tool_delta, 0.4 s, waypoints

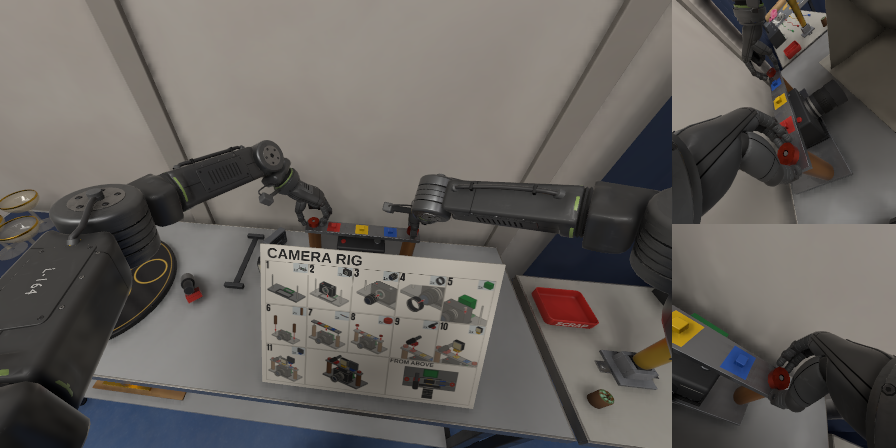R 190 478 471, 0 100 0, 28 0 96, 30, tips 11 18 103, 20 62 105, 4 61 105, -8 33 51, -18 33 46. L -58 478 500, 0 100 0, -100 0 -8, 32, tips 12 -17 105, 20 -62 106, 5 -61 105, -8 -33 52, -18 -32 47. Base. Camera 1428, 0 70 72, 100 0 0

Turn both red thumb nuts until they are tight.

R499500500500500442502t502498501i500500500m501501500r500500503l500500503 L499500499500499442501t500500500i500500500m500499501r500499503l500500502 B500500500
